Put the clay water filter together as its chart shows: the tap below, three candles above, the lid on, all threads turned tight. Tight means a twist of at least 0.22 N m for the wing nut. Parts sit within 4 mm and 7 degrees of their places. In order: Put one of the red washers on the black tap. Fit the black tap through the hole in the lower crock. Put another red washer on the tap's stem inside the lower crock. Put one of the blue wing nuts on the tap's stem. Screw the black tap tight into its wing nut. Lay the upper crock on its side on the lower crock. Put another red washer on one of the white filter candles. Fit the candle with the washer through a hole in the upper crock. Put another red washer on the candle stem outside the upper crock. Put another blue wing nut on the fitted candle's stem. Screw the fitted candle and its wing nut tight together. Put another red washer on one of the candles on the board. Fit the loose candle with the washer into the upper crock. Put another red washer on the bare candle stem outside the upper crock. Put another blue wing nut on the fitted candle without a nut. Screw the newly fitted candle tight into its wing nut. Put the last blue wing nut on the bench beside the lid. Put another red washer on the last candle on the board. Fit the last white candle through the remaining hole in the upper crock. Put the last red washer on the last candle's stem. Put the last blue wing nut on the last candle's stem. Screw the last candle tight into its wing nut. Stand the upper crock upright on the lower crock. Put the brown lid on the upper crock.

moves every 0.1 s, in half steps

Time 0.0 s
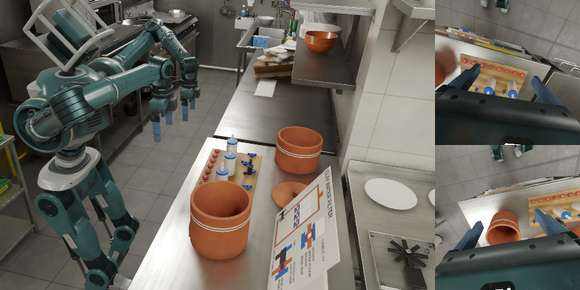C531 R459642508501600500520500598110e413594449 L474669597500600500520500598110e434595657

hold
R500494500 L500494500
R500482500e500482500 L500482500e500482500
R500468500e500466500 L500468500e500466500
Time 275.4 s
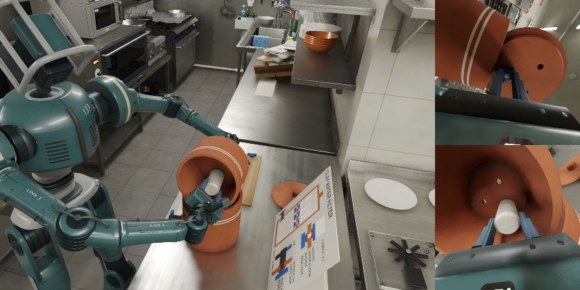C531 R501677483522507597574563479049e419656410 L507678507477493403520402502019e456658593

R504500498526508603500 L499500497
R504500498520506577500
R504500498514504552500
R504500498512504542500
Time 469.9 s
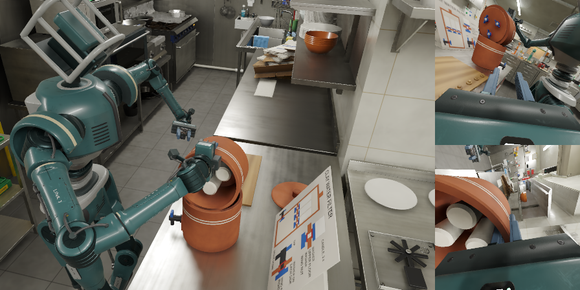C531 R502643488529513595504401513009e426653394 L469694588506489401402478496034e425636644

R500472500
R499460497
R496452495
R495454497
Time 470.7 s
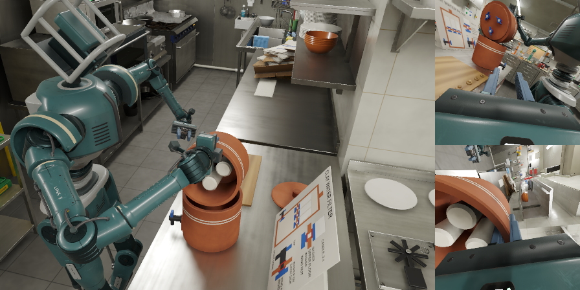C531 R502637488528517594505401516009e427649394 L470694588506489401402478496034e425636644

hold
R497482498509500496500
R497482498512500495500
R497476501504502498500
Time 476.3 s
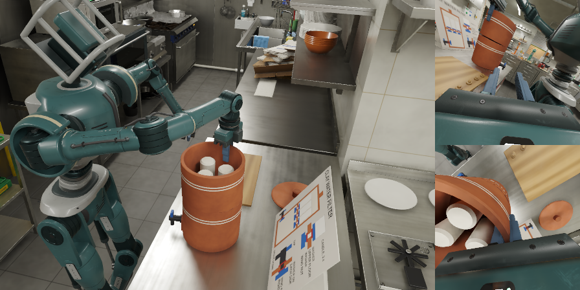C531 R514666506501600503553497585009e461612449 L469694588506489401402478496034e425636644

R506510510500498500500
R506508510503500499500
R505504507504500498500
hold
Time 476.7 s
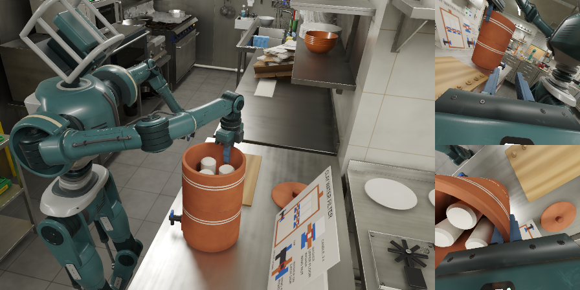C531 R514667507500600500553500585009e461614454 L469694588506489401402479496034e425637644

hold
hold
R502494501
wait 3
R500494500
hold
hold
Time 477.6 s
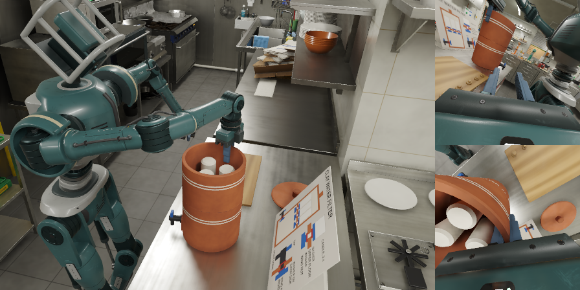C531 R514667507500600500553500585009e461614453 L469694588506489401402478496034e425637644

hold
hold
R500500500500500500518
hold
hold
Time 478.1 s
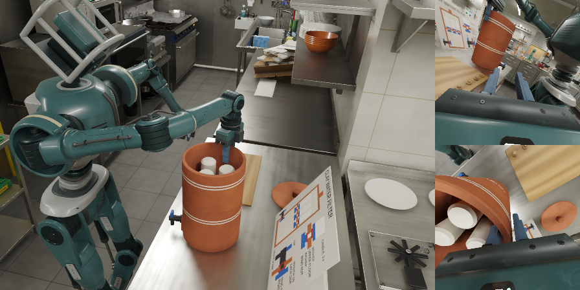C531 R514667507500600500553500585027e461613454 L469694588506489401402479496034e425636644

R500502500
hold
hold
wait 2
R500502500
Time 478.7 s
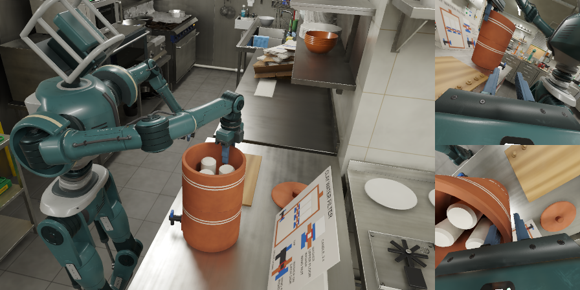C531 R514667507500600500553500585027e461614454 L469694588506489401402478496034e425637644

hold
R500502500
hold
hold
R501480503 L504504516504492509522
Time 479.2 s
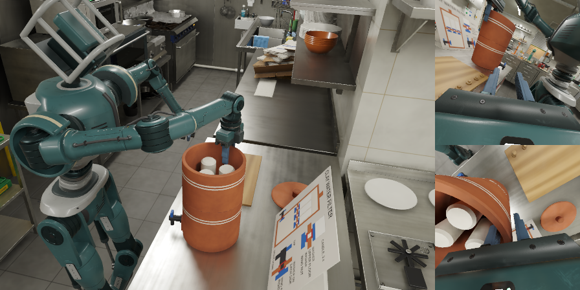C531 R514668507500600500553500585027e461614454 L469694588506489401402478496034e425637644

R502458504 L510508534511482520500
R501432503 L518514557516470532500
R497416501501500498500 L522516573520462542500
R486414492508506486500 L527516588524458546500
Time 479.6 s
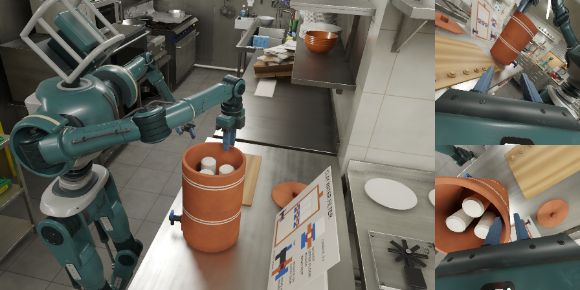C531 R514652508502600501554498584027e460608456 L474697601530506405416456470056e421629645

R472426484518514473500 L529514593525456549500
R460438477527520465500 L528512586522458545500
R454444475533522464500 L529512577521462543500
R450444475537522461500 L532512572520464542500
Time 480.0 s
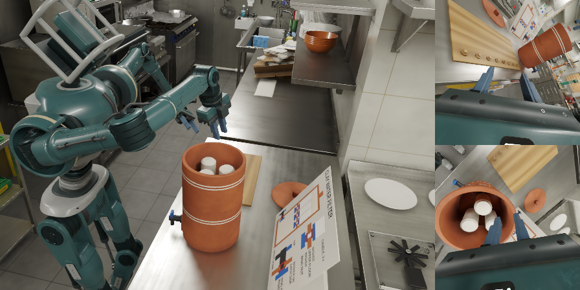C531 R505639503529594519561467572027e453599432 L480700619549535420447439441056e417618645

R443438474541522457500 L535514567520462542500
R437434473547522456500 L534514557517466538500
R438436471549520459500 L528514539512474530500
R447444476542516467500 L520510525508482518500
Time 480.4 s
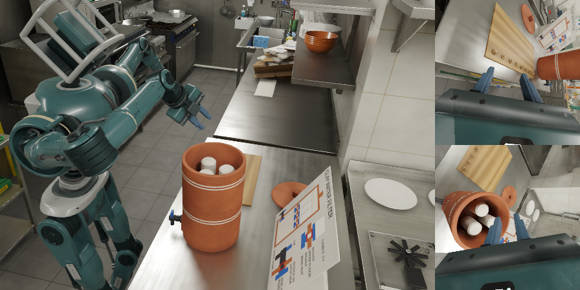C531 R493625496560569540553428544027e437599407 L486703630554556437478437426056e417612644

R460458481532510477500e444510444 L510506511504490509500
R476474490520506486500
R489490496510502494500
R497498501503500499500
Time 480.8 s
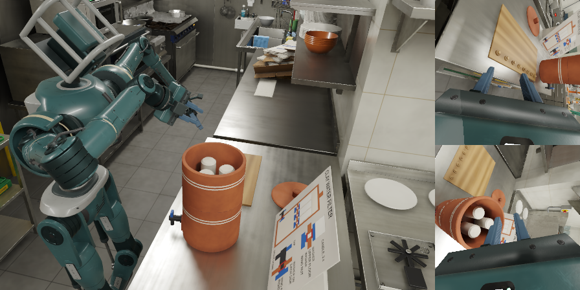C531 R488620494568557546547418532027e429601398 L487704631554558439482437424056e417611643

hold
hold
B499501498
B496503491
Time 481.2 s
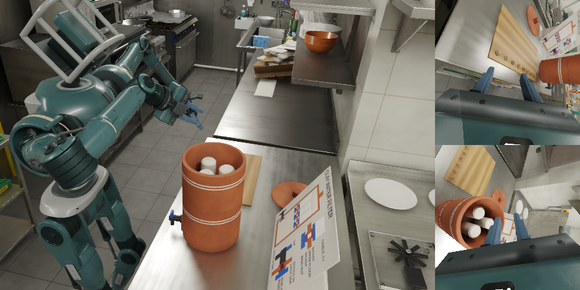C531 R488620494568557546547418532027e428601398 L487704631554558439481437424056e417611643

B491507480
B486512467
B482516456
B478519447
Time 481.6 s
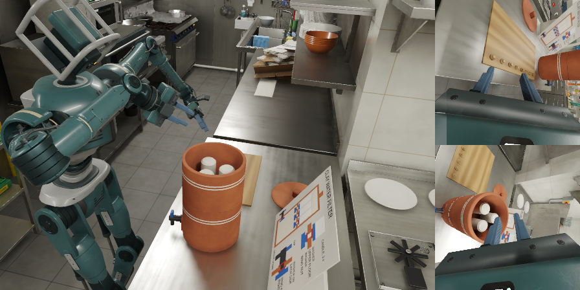C531 R480620490572557538551418527027e413601400 L494704626547558433473437427056e424611645

B475522439
B472525432
B470527427
B468528424
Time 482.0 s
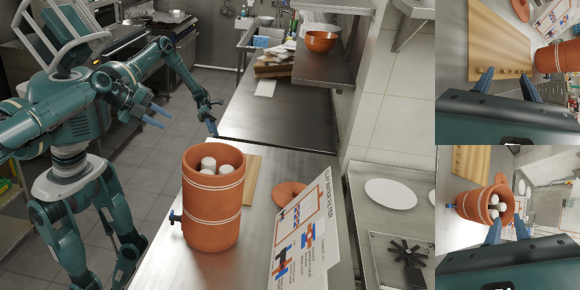C531 R463620484579557523555418516027e381601410 L505704614532558425459437434056e440611647

B468529421
B468529421
B469529423
B470527427
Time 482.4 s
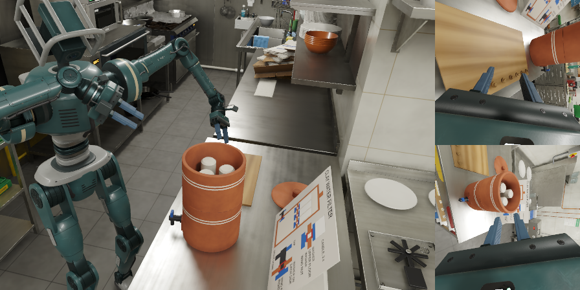C531 R446620481582557506557418504027e346601428 L513704600516558420446437444056e459611646

B472525432
B475522439
B478519447
B482516456
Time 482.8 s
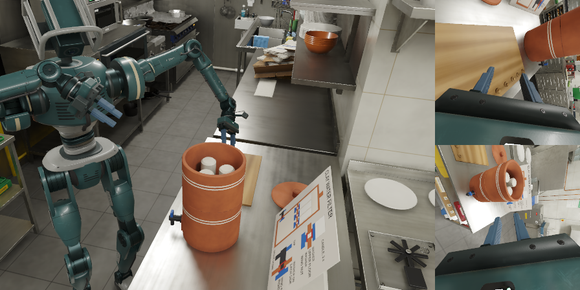C531 R429620483581557489557418493027e322601449 L519704585499558418436437456056e474611642

B487512468
B491508478
B496503490
B505503490
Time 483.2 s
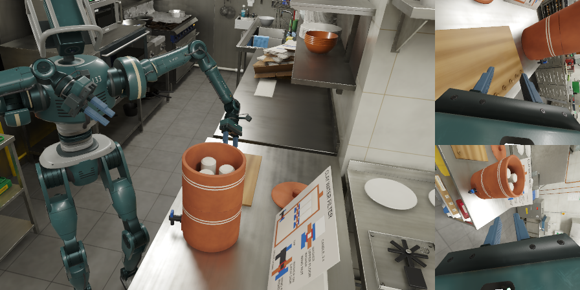C531 R424620484580557485556418490027e314601458 L520704581495558419433437460056e479611639

B518509478
B533516460
B544521446
B549524438
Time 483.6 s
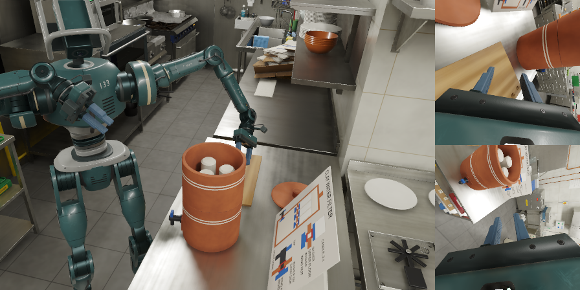C531 R427620468578557475555418483027e314601456 L534704552485558420429437469056e497611620

B548524439
R497500501 B543521446
B532516459
B517509477
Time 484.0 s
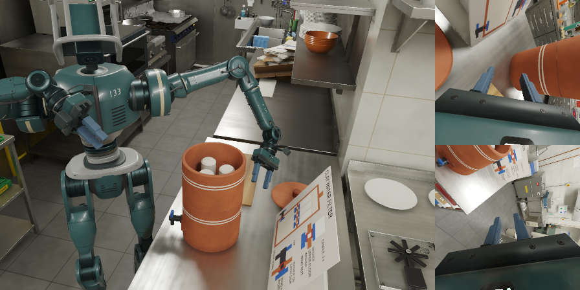C531 R428620449573558464552418474027e314601455 L546704518473558423425437479056e521611587

L497496505498500499500
hold
hold
hold
